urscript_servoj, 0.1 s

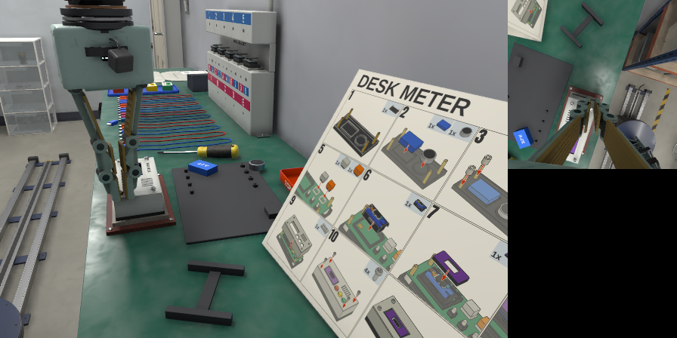R joints -14 40 108 0 32 44, 749 177 80, 0 0 -100, -50 -87 0, 8. Torso joints 146. Base. Camera 1214 -178 346, -48 79 -40, 85 52 1
servoj([-0.2431, 0.7002, 1.8795, -0.0071, 0.5636, 0.7684])
rq_move(244)
set_torso([0.146])
set_base([0.000, 0.000, 0.0000])

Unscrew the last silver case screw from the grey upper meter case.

servoj([-0.2429, 0.7002, 1.8802, -0.0068, 0.5620, 0.7758])
set_base([0.000, 0.000, -0.0001])
